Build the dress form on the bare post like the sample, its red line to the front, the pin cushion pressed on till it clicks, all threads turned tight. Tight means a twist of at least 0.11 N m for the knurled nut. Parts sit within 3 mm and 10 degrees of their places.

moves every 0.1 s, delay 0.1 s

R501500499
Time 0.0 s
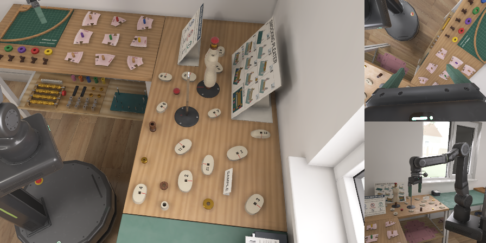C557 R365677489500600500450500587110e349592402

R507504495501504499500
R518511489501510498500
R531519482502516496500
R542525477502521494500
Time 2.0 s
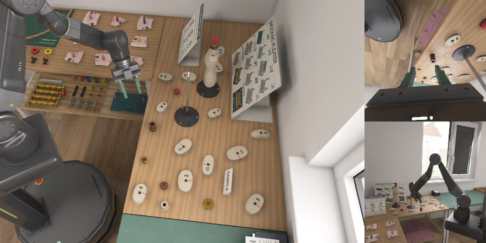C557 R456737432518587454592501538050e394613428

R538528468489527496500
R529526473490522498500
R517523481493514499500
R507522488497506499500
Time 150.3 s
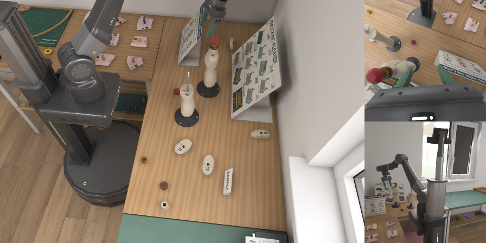C557 R530705500468594489467500594066e466617480

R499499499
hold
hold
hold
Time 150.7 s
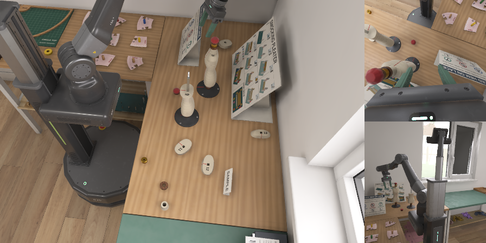C557 R530705500468594489467500594066e466617480

hold
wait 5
R505508508501499498500
R512518518502497496500
R519528528502495494500
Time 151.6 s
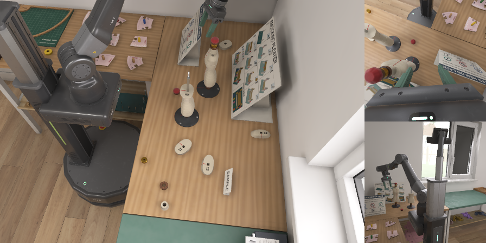C557 R531706501469594489466500594066e467618481

R524534535503494493514
R526539539504494492500
R528541541504494490500
R529541541505494490500
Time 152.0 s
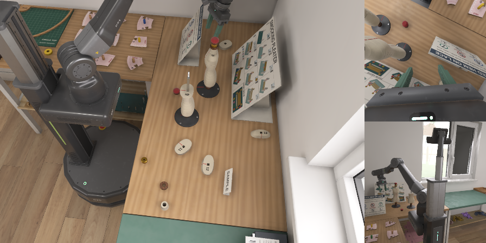C557 R541721516479597491459500591066e473629490

R529542541506494490500
R529543539506495489500
R529543539507495489500
R530542540507494489500
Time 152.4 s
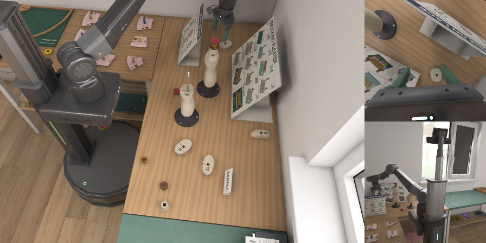C557 R554740534494600496451500587080e480645500

R530541540508494488500
R525536535508496489500
R519531527506497491500
R511526516504498494500
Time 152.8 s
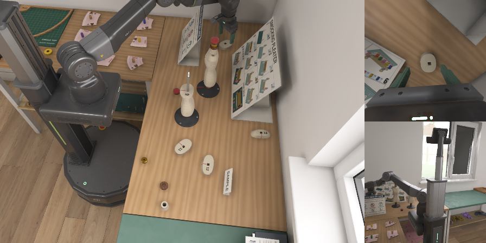C557 R567758550509599507444500583080e485664508

R505521506
R502510501
R500503499
hold
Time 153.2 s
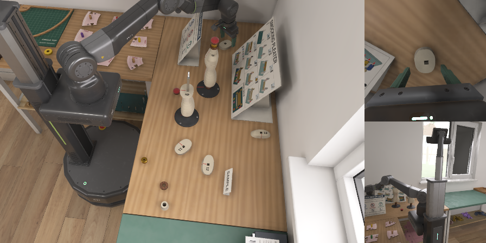C557 R570768555514599510443500582080e486672510

hold
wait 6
R500506500
R500513501
R500513501
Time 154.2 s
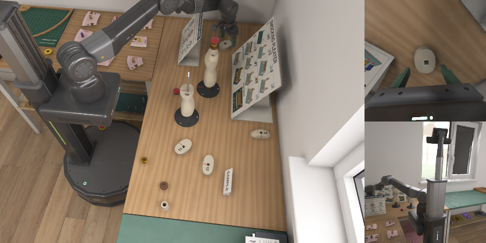C557 R571769555514598510443500582080e486673511

R500508500
R500503500
hold
hold
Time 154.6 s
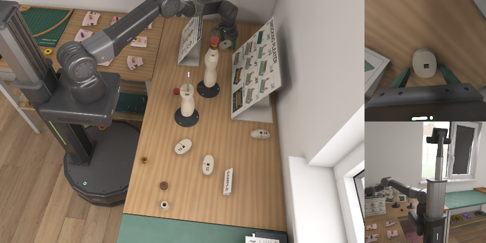C557 R571773555514598510443500582080e487677511

R499498499500500500465
hold
R499499499
hold
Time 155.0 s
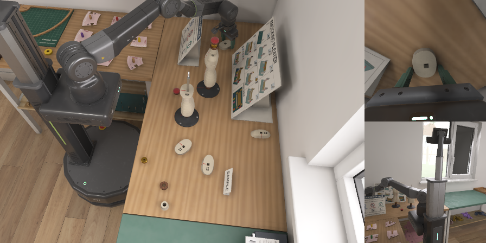C557 R571773555514598510443500582057e487678511

hold
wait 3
R499488498
R499476495500499500500
R499467485499497501500
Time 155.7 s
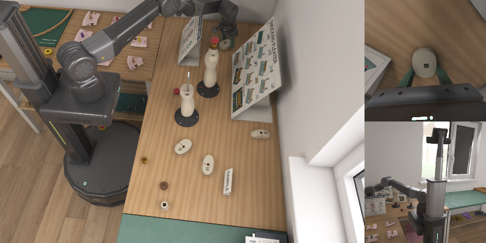C557 R571770555514598510443500582056e487676511

R498466472499494502500
R498465460498492502500
R498464451498490502500
R499465445498490503500
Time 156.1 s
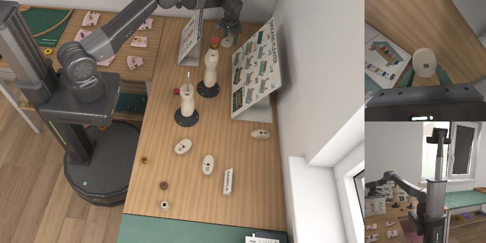C557 R571756542511599509435500576056e486661504

R499468443498490503500
R499472442498491502500
R500475440499493500500
R501480438500495500500
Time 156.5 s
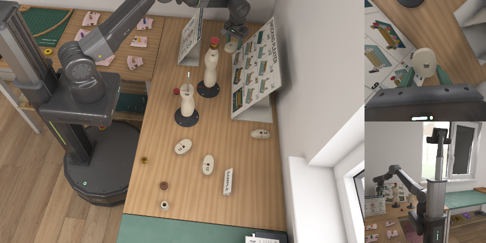C557 R571743517507599508425500566056e486645490

R501485437500497499500
R501492437501500498500
R499497437502501498500
R496503437502502498500
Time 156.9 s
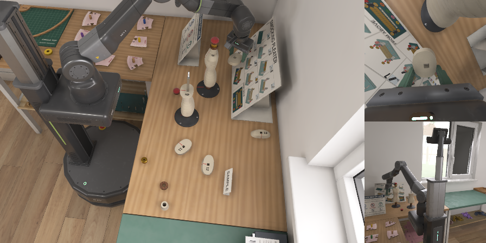C557 R571738489509599510423500563056e486635475

R493507437502504498500
R489510438502504499500
R486513439501503499500
R484514440500503499500
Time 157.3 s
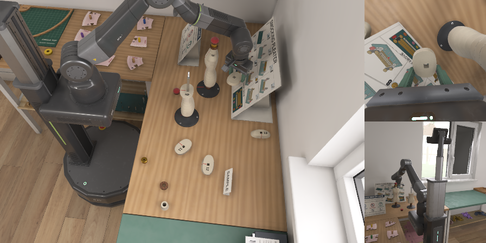C557 R568742462511598513426500567056e485629461

R483515440500503500500
R482516441500503500500
R481517442
R480519442500502500500
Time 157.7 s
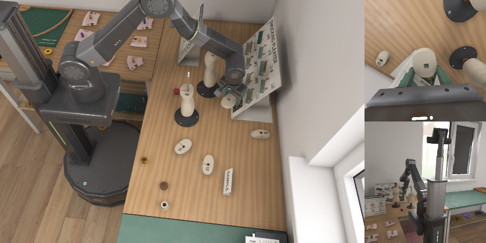C557 R560749436513598513429500570056e486628447

R480521443
R481524449
R484527458499500500500
R489531472
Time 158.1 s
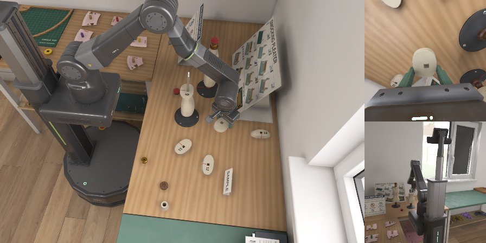C557 R552759412513598513430499571056e487631432

R495531486
R498525495
R499518499
R499509501
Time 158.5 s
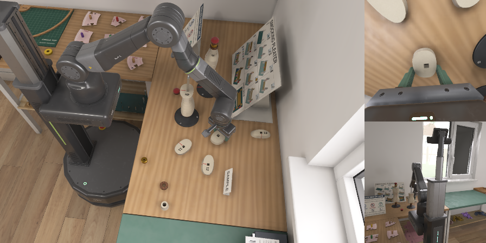C557 R550771406512598513429500571056e492639426

R499502501
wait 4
R499499501
R499499502
hold
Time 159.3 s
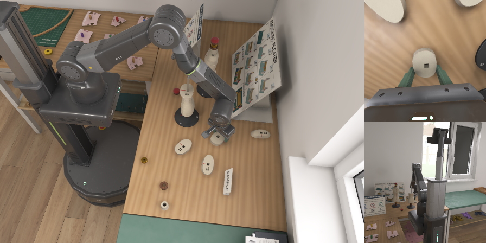C557 R550773406512598513430500571056e493641426

hold
R500499500
R500499500500500500520
hold
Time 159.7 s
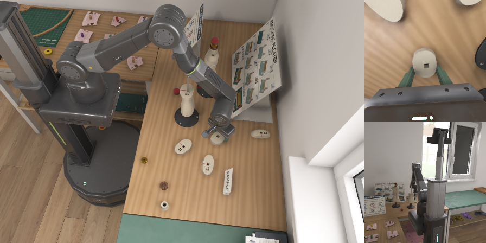C557 R550773407512598513430500571056e493641426

hold
hold
hold
hold
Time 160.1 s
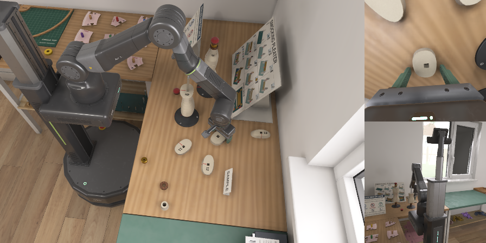C557 R550773407512598513430500571076e493641426

R499499500
R499496500503500496500
R499494499507500492500
R498493498511500489500
R497494498514500487500
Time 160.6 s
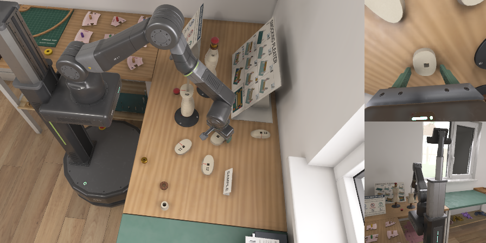C557 R550771406520596519430500571076e491639424

R496495498515500486500
R496497498516500485500
R496499498516500485500
R496500497514500486500
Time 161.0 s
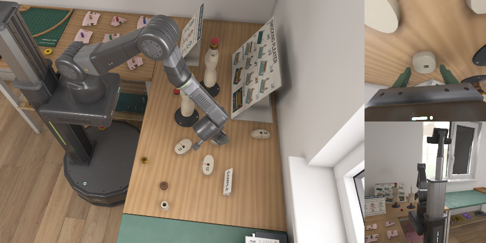C557 R548770405540583540430500571076e487639412

R497502498512500488500
R498502499510499490500
R498502499507499493500
R498501500504500495469
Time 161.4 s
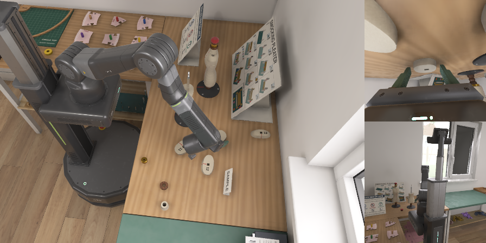C557 R548771404552567552429500571076e485645400

hold
R499499501501500499500
hold
hold
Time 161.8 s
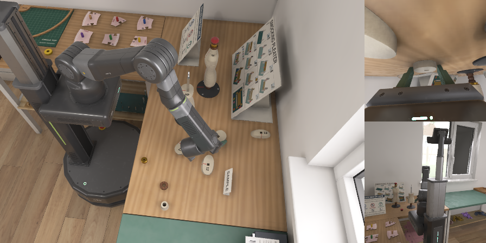C557 R547771404555564554429500571057e485647397

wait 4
R499500501
hold
R498501501
hold
hold
R499490501
R499479501501501501500
R499469502505506504500
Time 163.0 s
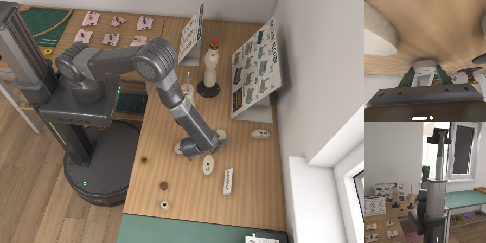C557 R547768404555564554430500571056e485646397

R500467502510512508500
R502472502517519513500
R503480503523525517500
R503486504526528519500
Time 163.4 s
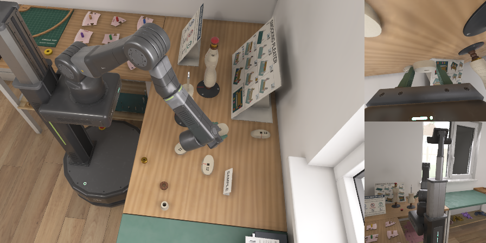C557 R548756405557562554449475583056e480637400

R503490504527528519500
R504493504528527518500
R504495504528526518500
R504497505528525518500
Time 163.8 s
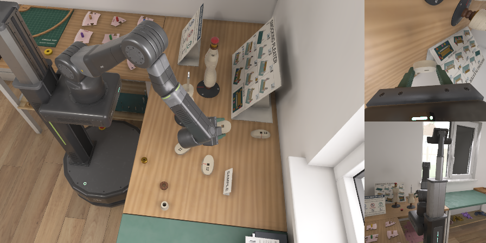C557 R550753406563556553497433574056e478635401

R504498505528525518500
R504498505528524518500
R504498505529524517500
R505499505530524518500
